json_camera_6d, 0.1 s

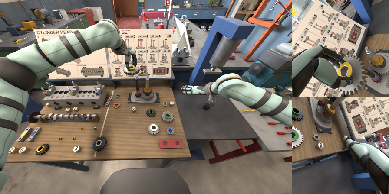R 267 10 548, 12 60 79, -52 -64 57, 25, tips 47 87 62, 23 122 80, 3 128 85. L -78 -165 527, 0 66 75, -48 65 -58, 33, tips 12 -14 105, 21 -60 106, 4 -60 105. Base. Head -1 41. Camera 548, 0 -66 -75
{"right": {"position": [0.267, 0.010, 0.548], "rotation": [-0.846, 0.479, -0.235, -0.519, -0.639, 0.568], "gripper": 0.025, "thumb": [0.047, 0.087, 0.062], "index": [0.023, 0.122, 0.080], "middle": [0.003, 0.128, 0.085]}, "left": {"position": [-0.078, -0.165, 0.527], "rotation": [0.877, 0.362, -0.317, -0.481, 0.654, -0.584], "gripper": 0.033, "thumb": [0.012, -0.014, 0.105], "index": [0.021, -0.060, 0.106], "middle": [0.004, -0.060, 0.105]}, "base": [0.000, 0.000, 0.000], "head": [-0.023, 0.720]}

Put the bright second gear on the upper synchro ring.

{"right": {"position": [0.267, 0.010, 0.547], "rotation": [-0.845, 0.481, -0.233, -0.519, -0.638, 0.569], "gripper": 0.025, "thumb": [0.047, 0.088, 0.062], "index": [0.023, 0.122, 0.080], "middle": [0.003, 0.128, 0.085]}, "left": {"position": [-0.079, -0.166, 0.525], "rotation": [0.877, 0.360, -0.318, -0.481, 0.655, -0.583], "gripper": 0.018, "thumb": [0.016, -0.051, 0.091], "index": [0.017, -0.037, 0.098], "middle": [0.004, -0.044, 0.099]}, "base": [-0.002, -0.046, 0.000], "head": [-0.023, 0.720]}
